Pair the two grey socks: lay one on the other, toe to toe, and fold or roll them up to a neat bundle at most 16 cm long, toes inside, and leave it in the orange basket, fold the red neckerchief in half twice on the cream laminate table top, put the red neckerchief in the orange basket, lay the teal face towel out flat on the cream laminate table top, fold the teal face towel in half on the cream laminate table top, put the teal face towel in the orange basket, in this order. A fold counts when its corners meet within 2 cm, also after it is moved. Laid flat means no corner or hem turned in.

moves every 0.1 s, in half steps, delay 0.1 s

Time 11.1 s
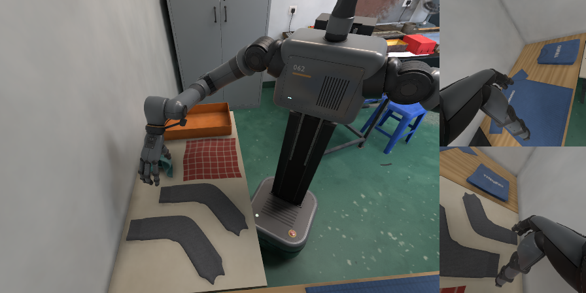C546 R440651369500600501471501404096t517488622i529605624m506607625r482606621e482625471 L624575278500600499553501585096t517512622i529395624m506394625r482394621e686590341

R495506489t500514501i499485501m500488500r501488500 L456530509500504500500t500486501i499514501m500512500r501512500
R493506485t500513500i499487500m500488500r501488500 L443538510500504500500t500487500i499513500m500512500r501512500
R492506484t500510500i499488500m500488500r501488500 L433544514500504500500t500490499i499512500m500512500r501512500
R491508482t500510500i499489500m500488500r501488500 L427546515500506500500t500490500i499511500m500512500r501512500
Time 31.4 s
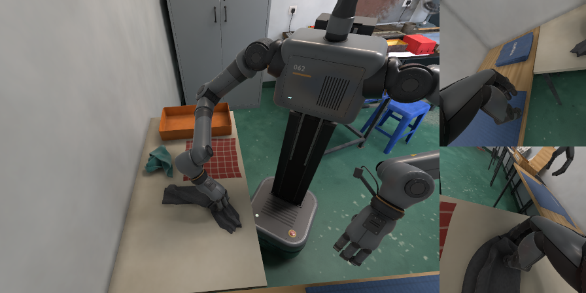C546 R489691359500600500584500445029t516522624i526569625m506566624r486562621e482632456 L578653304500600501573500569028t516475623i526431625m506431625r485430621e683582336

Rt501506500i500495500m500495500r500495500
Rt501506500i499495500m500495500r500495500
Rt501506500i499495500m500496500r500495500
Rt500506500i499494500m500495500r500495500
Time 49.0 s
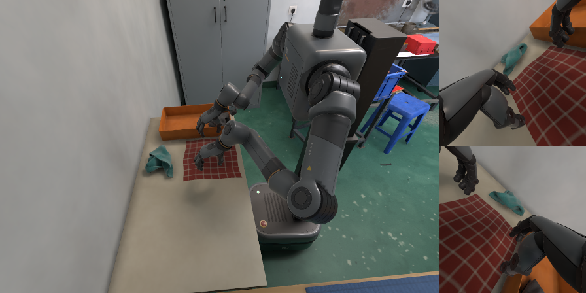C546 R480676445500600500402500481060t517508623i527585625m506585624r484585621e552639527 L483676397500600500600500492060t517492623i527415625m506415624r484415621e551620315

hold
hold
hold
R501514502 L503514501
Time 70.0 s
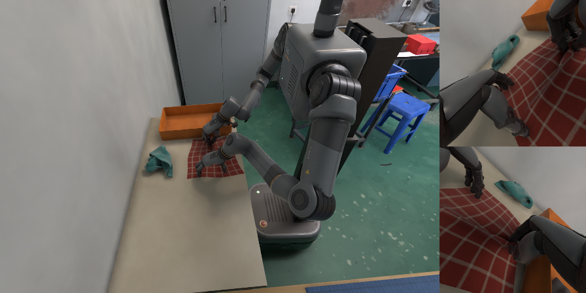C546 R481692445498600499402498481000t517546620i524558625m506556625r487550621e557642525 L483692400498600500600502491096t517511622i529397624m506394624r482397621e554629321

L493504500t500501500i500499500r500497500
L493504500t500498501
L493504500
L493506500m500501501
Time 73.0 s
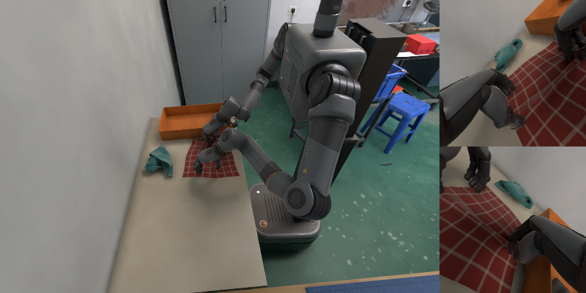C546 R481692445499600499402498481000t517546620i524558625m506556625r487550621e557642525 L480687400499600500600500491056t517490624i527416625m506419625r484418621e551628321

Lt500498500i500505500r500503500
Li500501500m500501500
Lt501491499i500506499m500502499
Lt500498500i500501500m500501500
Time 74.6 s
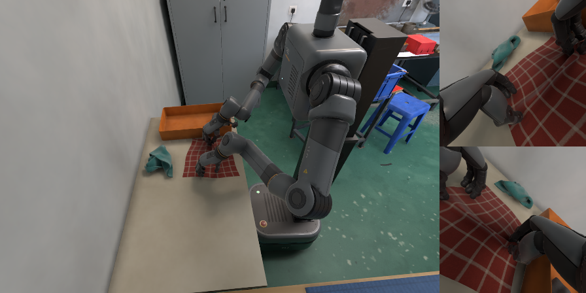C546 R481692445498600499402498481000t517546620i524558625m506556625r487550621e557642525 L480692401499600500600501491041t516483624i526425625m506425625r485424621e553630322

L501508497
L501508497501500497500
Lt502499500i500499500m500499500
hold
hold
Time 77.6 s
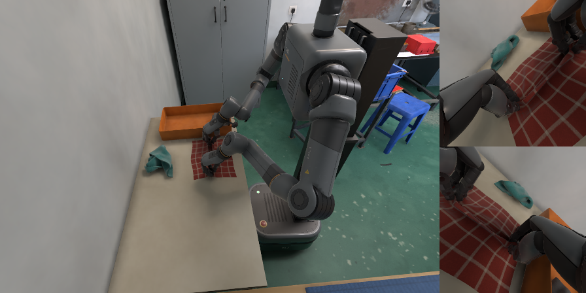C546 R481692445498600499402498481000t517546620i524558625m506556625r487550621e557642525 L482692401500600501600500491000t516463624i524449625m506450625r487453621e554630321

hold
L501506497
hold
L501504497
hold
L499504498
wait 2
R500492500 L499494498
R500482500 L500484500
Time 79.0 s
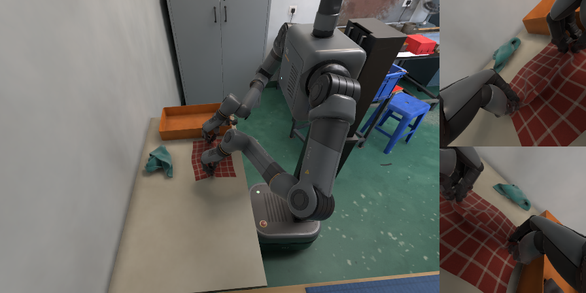C546 R481688444498600499402498481000t517546620i524558625m506556625r487550621e556642525 L483688401500600501600500491000t516462624i524449625m506450625r487453621e554629321

R501488497 L498488501
R500496500 L500496500
hold
hold
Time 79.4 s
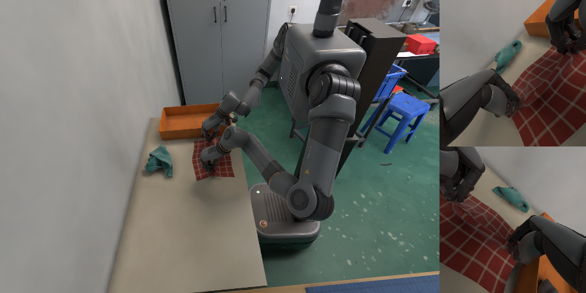C546 R481685444499600499402498481000t517546620i524558625m506556625r487550621e556642525 L482685401500600501600500491000t515462624i524449625m506450625r487453621e553628320

hold
R500486500 L500486500
R500470500 L500470500
R501456497 L502456499
R504448495 L504450495e491480486
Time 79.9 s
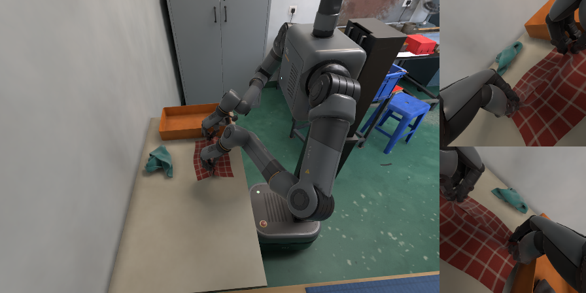C546 R481683444499600499402498481000t517546620i524558625m506556625r487550621e555641526 L482683401500600501600500491000t515462624i524449625m506450625r487453621e553627320

R506444487501498497500e475496494 L509446487499498498500e494472480
R511446476501498494500e468498487 L512444478500498496500
R516446469500498493500 L520446468500498493500
R520448464500498493500 L524450463500496493500
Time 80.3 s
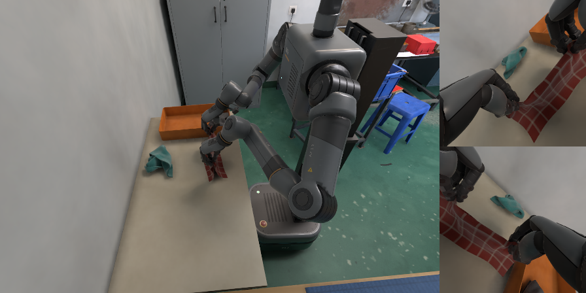C546 R482671442500600499402500480000t517546620i524558625m506556625r487550621e551641524 L484670398501600501600499492000t515462624i524449625m506449625r487453621e552622316

R517458468500498493500 L521460470500496493500e535498488
R513470475501498494500 L516468485501500494500e567580536
R510476482501498494500 L513474487500500496500e601644592
R510476482 L512478478498498497500e608650638
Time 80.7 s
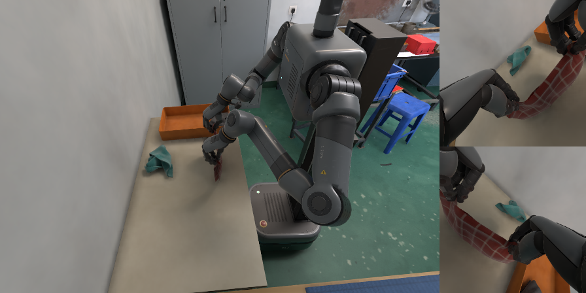C546 R486662435505600500402505479000t517546620i524558625m506556625r487550621e545642518 L489661393506600502600494493000t515462624i524449625m506449625r487453621e561624315

R510478482501498497500 L514480477498496497500e587620653
R511480484501498497500 L513484480500496496500e557584643
R505488490 L507492489498498497500e527542592
L502498496e506514536
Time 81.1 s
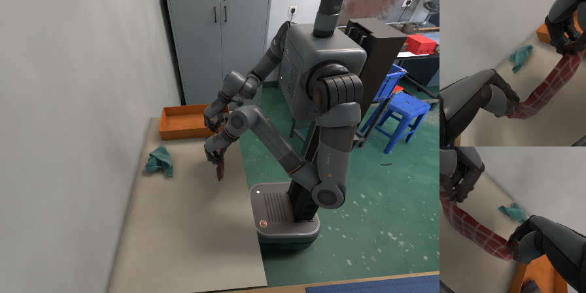C546 R488657431507600500403507478000t517546620i524558625m506556625r487550621e541643514 L491657389508600502600492495000t515462624i524449625m506449625r487453621e579649344

Le499502506
hold
hold
hold
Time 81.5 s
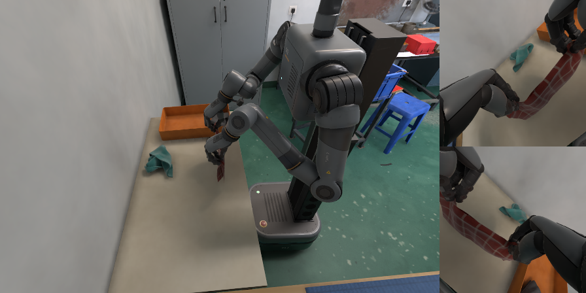C546 R489656430508600500403508478000t517546620i524558625m506556625r487550621e541643513 L492656387509600501599491495000t515462624i524449625m506449625r487453621e580651349

hold
hold
hold
hold
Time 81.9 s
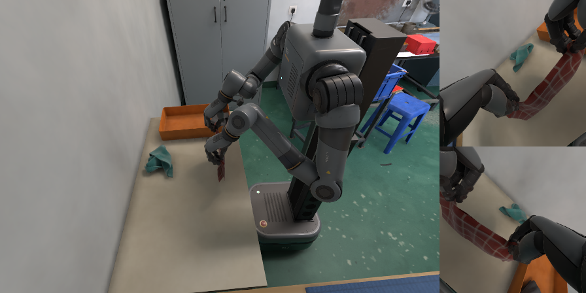C546 R489656431508600500403508478000t517546620i524558625m506556625r487550621e541643513 L492656388509600501599491495000t515462624i524449625m506449625r487453621e580651349

hold
hold
hold
hold
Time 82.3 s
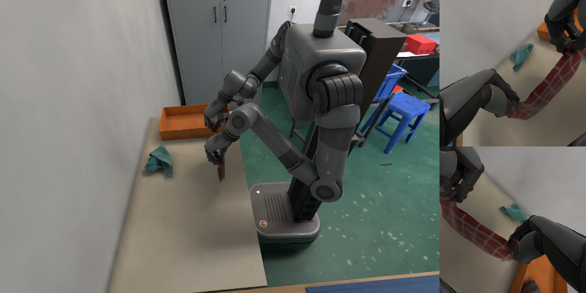C546 R489656431508600500403508478000t517546620i524558625m506556625r487550621e541643513 L492656388509600501599491495000t515462624i524449625m506449625r487453621e580651349

hold
R496514500500500496500 L496514500501500494500
R490530499499500491500 L490528499501500490500
R487540499499500487500 L486540500501500487500
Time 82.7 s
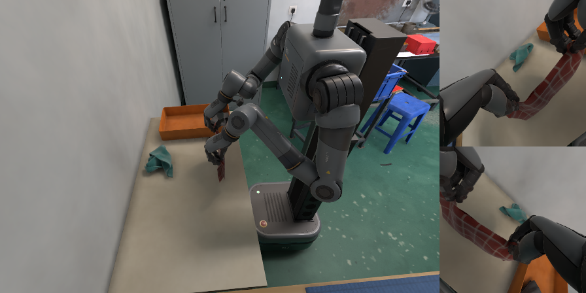C546 R488657431509600500403509478000t517546620i524558625m506556625r487550621e541643513 L492657388510599501599490495000t515462624i524449625m506449625r487453621e580651349

R486544500500500486500 L483546499502500485500
R480542498501500483500 L478542499502500485500
R473534498501500483500 L475534497502500485500
R468526499501500483500 L468524499501500483500
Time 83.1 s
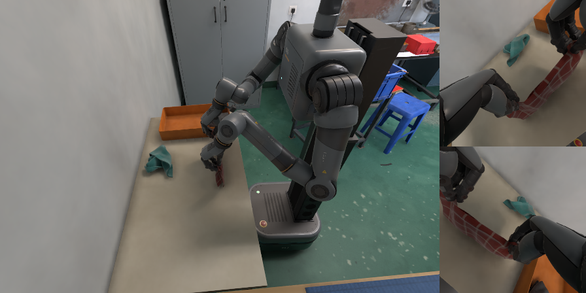C546 R485666430520598500405520478000t517546620i524558625m506556625r487550621e541644512 L488666387521598502598479495000t515462624i524449625m506449625r487453621e576652350

R466520498501500483500 L466520498501500483500
R463520497501500483500 L463520497501500483500
R458522498501500483500 L460522497501500483500
R453528497501500483500 L453528497502500480500
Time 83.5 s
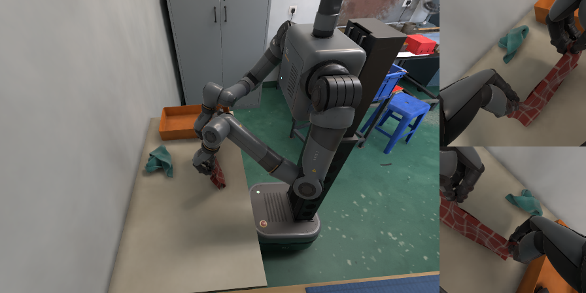C546 R479671430533594501408532478000t517546620i524558625m506556625r487550621e535643507 L482671387534594503594466495000t515462624i524449625m506449625r487453621e565652353

R447536495502500480500 L447536495502500480500
R443538496502500480500 L443540496502500480500
R443540496502500480500i498479491 L443538496502500480500
R446538496501500483500 L447536495501500483500
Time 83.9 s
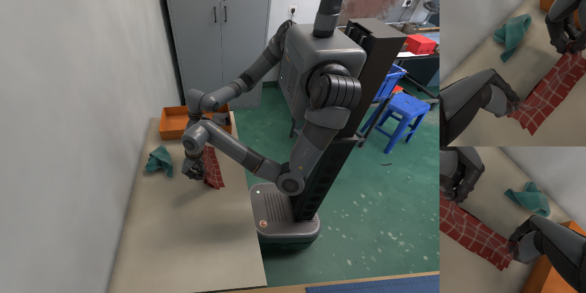C546 R468678429547588502414546478000t517547620i524558625m506556625r487550621e527640500 L471678386548588504588452494000t515461624i524449625m506449625r487453621e551650355

R451534498501500487500 L453534497501500487500
R456530497501500490500r500499500 L456532497502500492500
R460526497 L460526497501500494500
R466520498501500497500 L466520498
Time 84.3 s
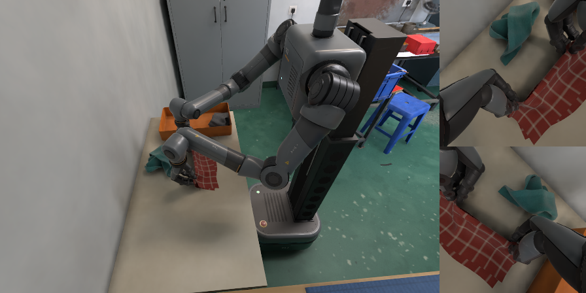C546 R459685428556583503420555478000t517547620i524558625m506556625r487550621e519634491 L462685385557582505582443493000t515461624i524448625m506449625r487453621e539645358

R474514500 L474514500
R486508500 L486506500498498501500
R496502500
L502500499
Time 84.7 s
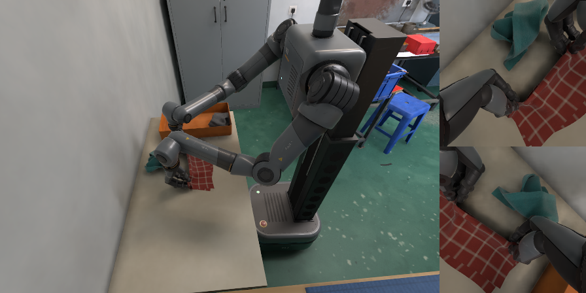C546 R452689428558581503421558478000t517547620i524558625m506556625r487550621e515631486 L455689385559581505581442493000t515461624i524448625m506449625r487453621e533642360

hold
hold
hold
R507494500499500506500 L507494500500500504500
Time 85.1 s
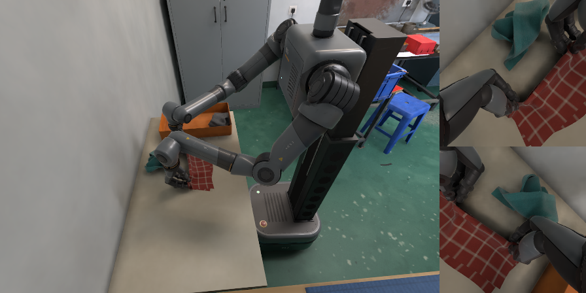C546 R452689428558581503421557478000t517547620i524558625m506556625r487550621e516631486 L455689385559581505581442494000t515461624i524448625m506449625r487453621e534643360

R517488501499500510500 L515486502499502510500
R525482503500500514500 L523482502499502513500
R527480502500500514500e523516537 L524480501500500514500
R525480503500500514500 L526480500500500514500
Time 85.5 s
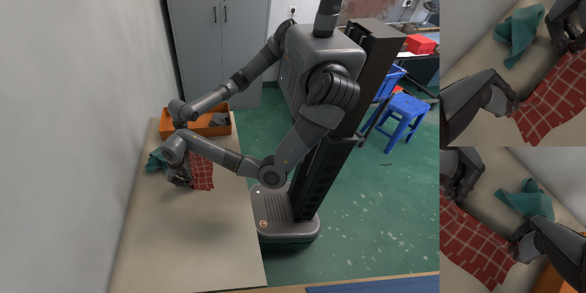C546 R455686428551586503416550478000t517546620i524558625m506556625r487550621e519634491 L458687385552585504585448494000t515461624i524448625m506449625r487453621e538645358

R523482502500502514500 L524482501500500514500
R524484501500502514500 L524484501499500513500
R524482501498500515500 L524482501499500513500
R525480503498500515500 L524480501500500514500
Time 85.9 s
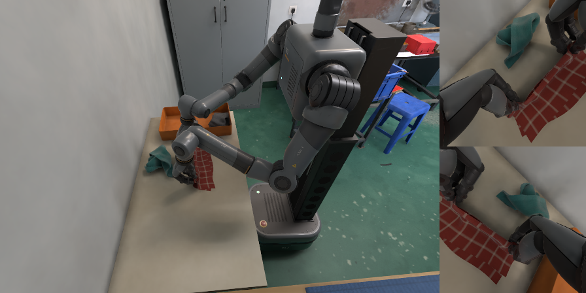C546 R459683428542591502412542479000t517546620i524558625m506555625r487550621e524638498 L462683385544590504590456494000t515461624i524449625m506449625r487453621e547648356

R525480503500500514500 L524480501500500514500
R524482501500500514500m500489495 L524482501498500515500
R524484501500500514500 L524484501500500514500
R524484501500500514500t504522488 L524484501500500514500
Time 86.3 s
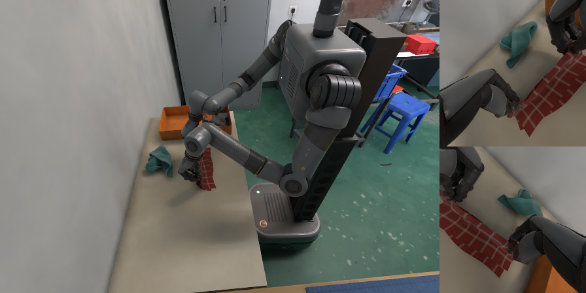C546 R465679429530595501407530478000t517546620i524558625m506555625r487550621e529640503 L468679386532595503595468494000t515461624i524449625m506449625r487453621e556651354

R524482501499500513500 L524482501500500514500
R524484501498500511500t504523488 L520484502499502513500
R522488501499504510500 L514488500498504508500
R518494498500506504500 L509494499499506503500
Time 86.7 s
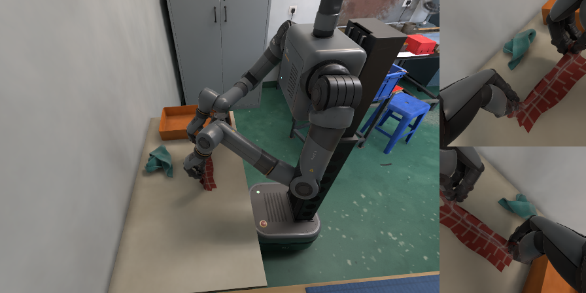C546 R470675429521598500404520478000t517546620i524558625m506555625r487550621e534642507 L472675386522597502597478494000t515461624i524449625m506449625r487453621e564652352

R512498497501508502500i498478490m500489494 L503500498501508502500
R512502497500508500500 L501502497500508500500
R512502497500508500500 L499500498500508500500
R513500499500506500500 L499498498500508500500
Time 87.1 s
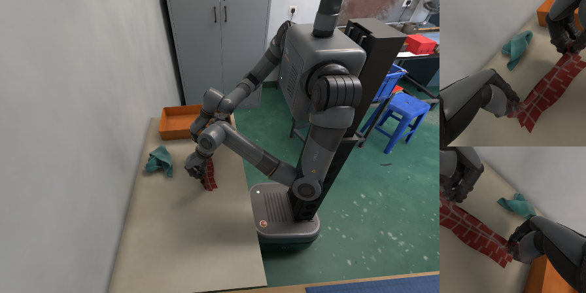C546 R473675429519598499403519484000t517546620i524558625m506555625r487550621e537643507 L473675385521598501597479488000t515461624i524449625m506449625r487453621e566652351

R512498500500506500500 L501498497500508500500
R511500498500508500500 L501500497500506500500
R511500498500508500500 L501500497500506500500
hold
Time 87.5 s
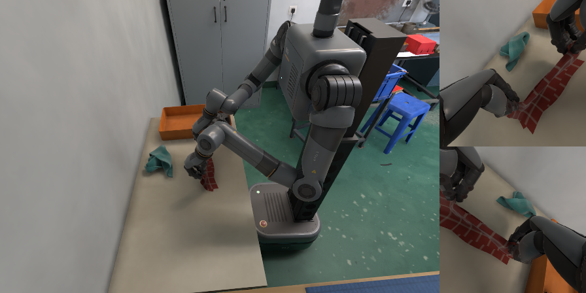C546 R475675428519598498402519488000t517546620i524558625m506555625r487550621e539644506 L473675385521598500596479484000t515461624i524449625m506449625r487453621e565651350

hold
hold
hold
R502492499504500500500 L500498500504502500500
R503486498507502500500 L502496499507502500500
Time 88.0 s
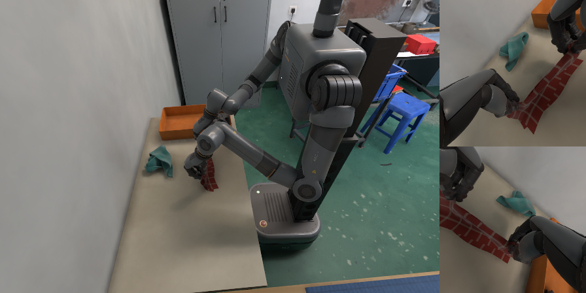C546 R476675428519598498402519490000t517546620i524558625m506555625r487550621e539645506 L473675385521598500596479482000t515461624i524449625m506449625r487453621e565651349

R503482498509502499500 L502496499509502499500
R503480498509502499500 L502494499509500499500
R503482498509502499500 L500494500509502499500
R506484498509502499500 L502496499507504500500
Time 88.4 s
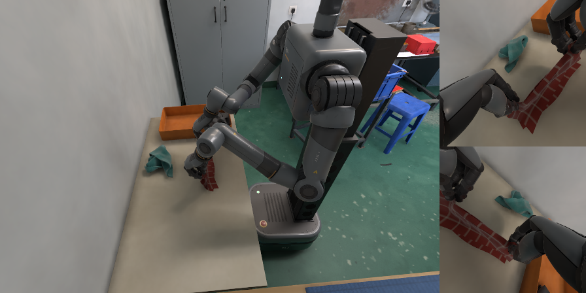C546 R476671428519598504402520493000t517547620i524558625m506555625r487550621e536644504 L473674385522597506596480480000t515461624i524449625m506449625r487453621e566651349

R508486497506504498500 L502496499506504501500
R511490498504506500500 L503498501504504500500
R512494500503506501500 L503498501503506498500
R510496501503506501500 L502498499502506499500
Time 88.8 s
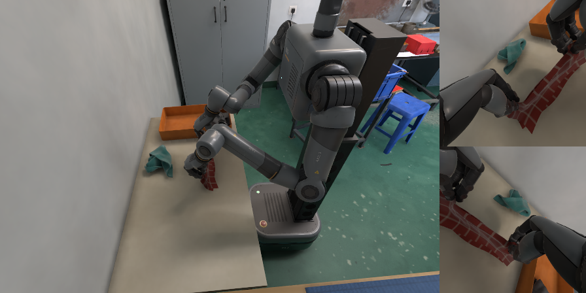C546 R478669428520598507402520497000t517547620i524558625m506555625r487550621e535644501 L474673385522597509595480476000t515461624i524449625m506449625r487453621e567651349

R506498498
hold
hold
hold
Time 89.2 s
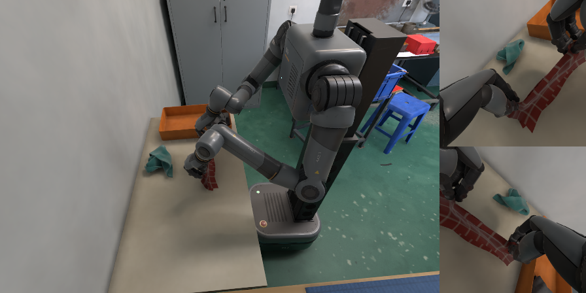C546 R479668428520598508402520499000t517547620i524558625m506555625r487550621e535644500 L474673385523597509594480473000t515461623i524449625m506449625r487453621e567651349

L501500502
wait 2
R501500502498500501500
R501504502496500500500e502498511 L500500500498500501500
R501508502496500500500 L498500501494500502500
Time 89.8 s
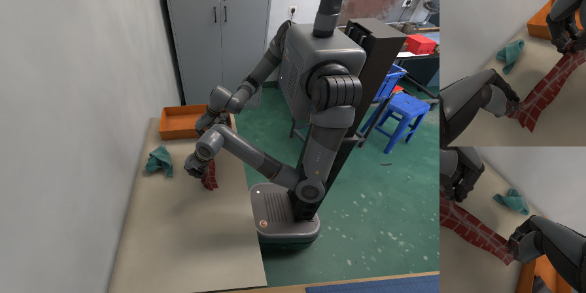C546 R479668428520598508402520499000t517547620i524558625m506555625r487550621e535644501 L474673385523597509594480473000t515461623i524449625m506449625r487453621e567651349

R499510503494500502500 L498500501494502502500
R499512503491500501500 L498500501494502502500
R498512501491502501500 L500500500494500502500
R501512502493502500500 L500500500491500501500
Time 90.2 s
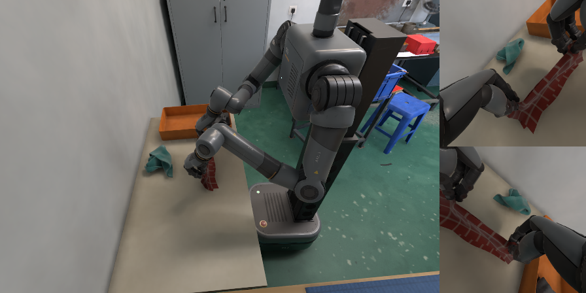C546 R479670428519598503402519498000t517547620i524558625m506555625r487550621e537645503 L473673385522597505594480473000t515461623i524449625m506449625r487453621e566651348

R501510502494500502500 L498500501491500501500
R500510500492500503500 L498500501494500502500
R499512503494500502500 L500502500494500502500
R499510503493500500500 L500502500494502502500
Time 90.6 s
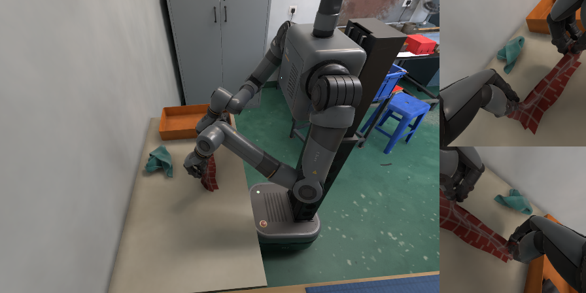C546 R479673428519598497402518498000t517547620i524558625m506555625r487550621e540646505 L473673385521598500595480475000t515461623i524449625m506449625r487453621e565650348

hold
R500502500
hold
hold
R491504501501498497500 L496504500500496496500
